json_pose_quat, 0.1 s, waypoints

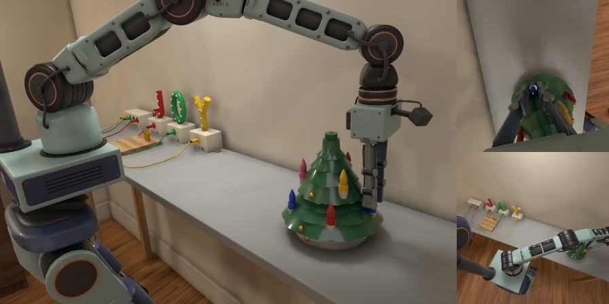R 413 -541 101, 0 -1 -100, -98 -20 0, 23. Base. Camera -198 -901 438, 57 76 -32, 78 -62 -8
{"arm": {"position": [0.413, -0.541, 0.101], "rotation": [0.003, 0.775, -0.632, 0.001], "gripper": 0.023}, "base": [0.000, 0.000, 0.000]}

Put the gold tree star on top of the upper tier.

{"arm": {"position": [0.414, -0.541, 0.105]}}
